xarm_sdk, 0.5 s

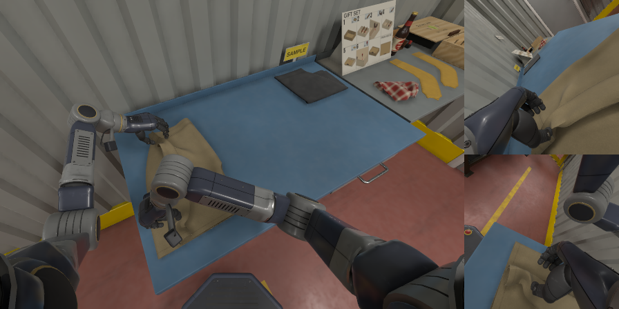R 300 179 892, 16 -19 -97, -20 95 -22, 36, tips 15 21 124, 21 73 125, 4 72 125, -12 73 121, -28 75 109. L 604 274 893, 21 -17 -96, -45 86 -25, 37, tips 15 -21 124, 21 -72 125, 4 -72 125, -12 -73 121, -28 -75 109. Base. Head 0 53. Camera 108 3 1448, 61 0 -80, 0 -100 0
right.set_servo_cartesian([299.8, 179.5, 892.3, -167.2, 6.7, -166.7])
right.set_gripper_position(323)
right.move_thumb(15.3, 21.1, 123.9)
right.move_index(21.0, 72.7, 125.3)
right.move_middle(3.9, 72.4, 125.2)
right.move_ring(-12.1, 73.2, 121.4)
right.move_little(-27.6, 74.8, 108.9)
left.set_servo_cartesian([604.0, 274.2, 893.3, -165.7, 6.1, -150.9])
left.set_gripper_position(323)
left.move_thumb(15.2, -20.9, 124.2)
left.move_index(20.8, -72.5, 125.5)
left.move_middle(3.8, -72.3, 125.4)
left.move_ring(-12.3, -72.8, 121.3)
left.move_little(-27.5, -74.7, 109.5)
base.move(0.0, 0.0, 0.0)
head.move(0.1, 52.6)

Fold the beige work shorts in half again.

right.set_servo_cartesian([338.0, 158.5, 891.4, -175.3, 4.4, -166.4])
right.move_thumb(15.2, 21.2, 123.9)
right.move_index(21.0, 72.5, 125.3)
right.move_middle(3.9, 72.3, 125.2)
right.move_ring(-12.1, 73.3, 121.4)
right.move_little(-27.5, 74.9, 108.9)
left.set_servo_cartesian([596.5, 249.0, 892.3, -174.4, 5.2, -152.6])
left.set_gripper_position(322)
left.move_thumb(15.1, -20.3, 124.5)
left.move_index(20.6, -71.9, 125.5)
left.move_middle(3.8, -72.3, 125.5)
left.move_ring(-12.3, -72.9, 121.3)
left.move_little(-27.6, -75.0, 109.7)
base.move(0.1, 0.0, 0.0)
